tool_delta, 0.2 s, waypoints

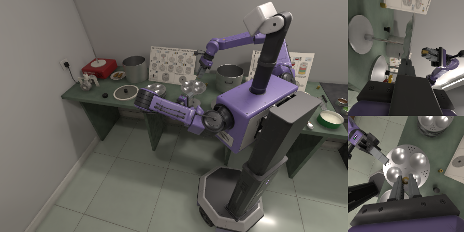R 136 632 1054, -41 91 -11, -26 0 96, 16. L 74 720 957, 57 0 82, 0 -100 0, 3. Base. Camera 871, -4 69 72, 100 6 0

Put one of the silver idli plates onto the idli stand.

R508501523500500500484 L500474500500500500497 B500500500
